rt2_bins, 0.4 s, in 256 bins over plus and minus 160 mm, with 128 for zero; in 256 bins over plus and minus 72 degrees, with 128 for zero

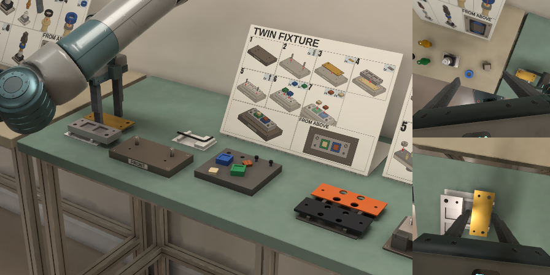R 540 -255 25, 0 0 -100, 91 -42 0, 68. L 672 37 284, 0 0 -100, 0 -100 0, 128. Camera -1098 -820 817, 88 16 -45, 17 -98 -1

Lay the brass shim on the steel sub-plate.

0 128 128 128 128 128 128 214 128 128 128 128 128 128 0
